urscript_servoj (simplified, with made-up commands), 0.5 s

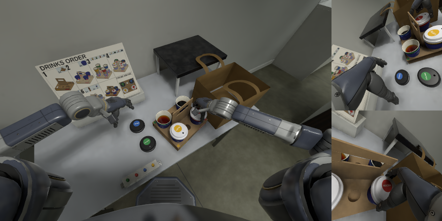R joints 61 67 -110 104 32 -49 53, 491 -183 124, 3 2 -100, 98 20 3, 88, tips 14 -5 125, 24 97 126, 6 98 125, -10 43 56, -22 42 51. L joints 76 74 -101 120 58 -53 21, 420 200 204, 0 0 -100, -88 48 0, 96, tips 15 12 123, 23 -105 124, 6 -106 126, -10 -40 66, -22 -39 59. Torso joints 671. Base. Head 0 56. Camera 103 1 720, 56 0 -83, 0 -100 0
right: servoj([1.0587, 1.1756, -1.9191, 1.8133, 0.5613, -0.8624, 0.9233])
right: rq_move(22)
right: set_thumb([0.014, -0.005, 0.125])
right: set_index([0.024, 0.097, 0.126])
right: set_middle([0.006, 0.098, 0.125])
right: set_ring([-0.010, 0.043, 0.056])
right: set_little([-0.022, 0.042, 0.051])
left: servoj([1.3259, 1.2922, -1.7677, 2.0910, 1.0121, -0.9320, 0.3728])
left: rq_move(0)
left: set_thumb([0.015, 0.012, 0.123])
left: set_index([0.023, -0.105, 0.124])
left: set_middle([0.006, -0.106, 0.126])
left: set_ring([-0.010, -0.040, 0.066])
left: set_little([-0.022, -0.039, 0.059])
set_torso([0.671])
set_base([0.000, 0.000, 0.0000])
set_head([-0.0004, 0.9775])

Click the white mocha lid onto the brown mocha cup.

right: servoj([1.0561, 1.1523, -1.9347, 1.7830, 0.5421, -0.8428, 0.9195])
right: rq_move(62)
right: set_thumb([0.015, 0.026, 0.126])
right: set_index([0.023, 0.082, 0.128])
right: set_middle([0.006, 0.084, 0.124])
right: set_little([-0.021, 0.042, 0.051])
left: servoj([1.3184, 1.2928, -1.7646, 2.0841, 1.0158, -0.9333, 0.3724])
left: set_thumb([0.015, 0.012, 0.124])
left: set_index([0.023, -0.105, 0.125])
left: set_little([-0.021, -0.039, 0.059])
